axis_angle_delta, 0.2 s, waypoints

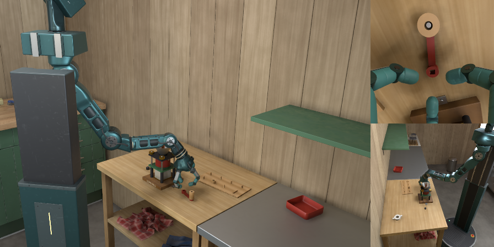R 216 -487 887, -1 -1 -100, -5 100 -1, 43, tips 0 -30 137, 26 15 136, -26 15 136. Base. Camera -1406 -672 1766, 94 11 -33, 12 -99 2

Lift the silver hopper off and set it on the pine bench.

position: 5.2 -0.2 11.8; rotation: 0.93 0.26 0.25 0.1; gripper: 10.9; thumb: 0.0 -3.4 1.6; index: 2.9 1.6 1.6; middle: -2.8 1.6 1.6
base: 0.0 0.0 0.0
